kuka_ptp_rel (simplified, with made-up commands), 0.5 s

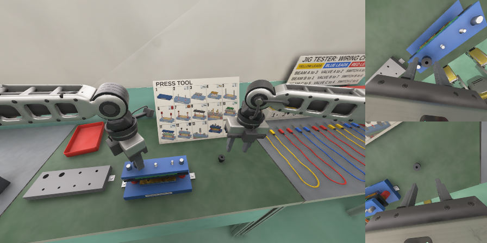R joints 94 58 -98 116 -90 85 -114, 393 -230 124, 0 0 -100, -14 -99 0, 46. L joints 99 38 -99 118 94 -83 -153, 366 110 141, 0 -1 -100, -80 -61 0, 39. Torso joints 341. Base. Camera 126 -9 476, 78 -8 -62, -10 -99 0

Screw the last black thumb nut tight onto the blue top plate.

R: PTP_REL {A1 -6.48, A2 -7.82, A3 -3.44, A4 -8.86, A5 -5.32, A6 -6.95, A7 -7.84}
L: PTP_REL {A1 4.45, A2 19.67, A3 0.26, A4 6.71, A5 3.04, A6 -4.62, A7 12.16}
SET_torso({t1 1.0})
